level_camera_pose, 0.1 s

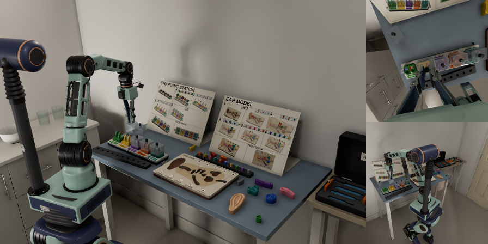R -319 773 1855, 1 100 0, 75 -1 -66, 13. Base. Camera 935, -2 40 92, 100 5 0
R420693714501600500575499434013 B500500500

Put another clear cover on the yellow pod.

R414695712500600500575500434000
